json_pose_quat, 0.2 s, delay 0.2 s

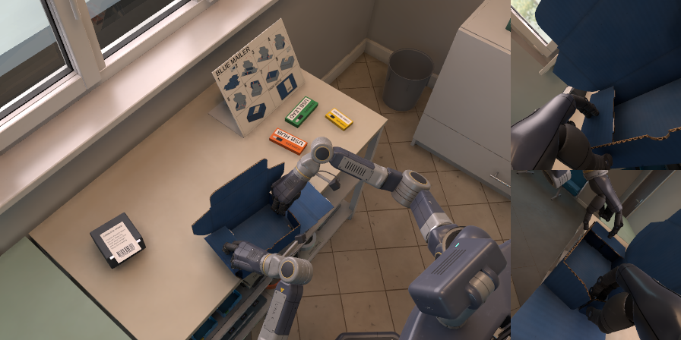R 575 -94 47, 7 15 -99, 13 98 16, 2, tips 15 36 124, 24 52 124, 7 54 124, -10 43 56, -22 42 51. L 539 124 73, 31 7 -95, -93 -19 -32, 68, tips 15 -10 124, 23 -90 126, 6 -95 123, -10 -41 62, -21 -40 56. Base. Camera 86 558 1458, 38 -41 -83, -72 -69 1
{"right": {"position": [0.575, -0.094, 0.047], "rotation": [0.028, 0.067, 0.994, 0.077], "gripper": 0.002, "thumb": [0.015, 0.036, 0.124], "index": [0.024, 0.052, 0.124], "middle": [0.007, 0.054, 0.124], "ring": [-0.010, 0.043, 0.056], "little": [-0.022, 0.042, 0.051]}, "left": {"position": [0.539, 0.124, 0.073], "rotation": [0.126, -0.765, 0.624, -0.099], "gripper": 0.068, "thumb": [0.015, -0.010, 0.124], "index": [0.023, -0.090, 0.126], "middle": [0.006, -0.095, 0.123], "ring": [-0.010, -0.041, 0.062], "little": [-0.021, -0.040, 0.056]}, "base": [0.000, 0.000, 0.000]}

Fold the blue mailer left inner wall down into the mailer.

{"right": {"position": [0.559, -0.095, 0.056], "rotation": [-0.024, 0.131, 0.987, 0.096], "gripper": 0.022, "thumb": [0.015, 0.026, 0.124], "index": [0.024, 0.065, 0.125], "middle": [0.007, 0.066, 0.124], "ring": [-0.010, 0.041, 0.061], "little": [-0.022, 0.040, 0.056]}, "left": {"position": [0.538, 0.123, 0.062], "rotation": [0.110, -0.766, 0.627, -0.087], "gripper": 0.085, "thumb": [0.015, 0.004, 0.125], "index": [0.024, -0.098, 0.125], "middle": [0.007, -0.097, 0.125], "ring": [-0.010, -0.041, 0.065], "little": [-0.021, -0.040, 0.059]}}
